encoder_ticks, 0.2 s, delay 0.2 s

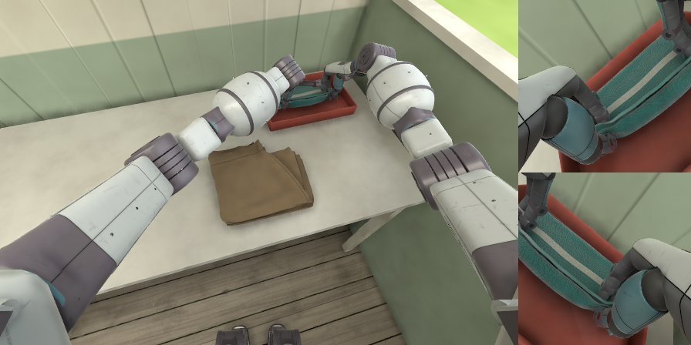R joints 62 24 -31 51 54 -54 -26, 928 -287 47, 4 2 -100, 89 45 4, 9, tips 22 44 153, 30 74 155, 6 74 154. L joints 65 3 -57 59 12 -66 54, 879 -97 43, 4 0 -100, -100 -6 -4, 8, tips 24 -45 153, 30 -74 155, 6 -73 154. Torso joints 541. Base. Head 0 58. Camera 133 0 705, 53 0 -85, 0 -100 0
2757,2320,1692,2623,2666,1432,1755,9,22,44,153,30,74,155,6,74,154,2790,2082,1395,2720,2185,1299,2659,8,24,-45,153,30,-74,155,6,-73,154,541,0,0,2048,2048,2708

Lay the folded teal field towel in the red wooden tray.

2753,2327,1688,2637,2661,1420,1766,25,21,35,153,30,80,154,6,80,154,2794,2086,1386,2728,2202,1283,2660,22,20,-36,153,30,-78,155,6,-79,155,541,0,0,2048,2049,2707
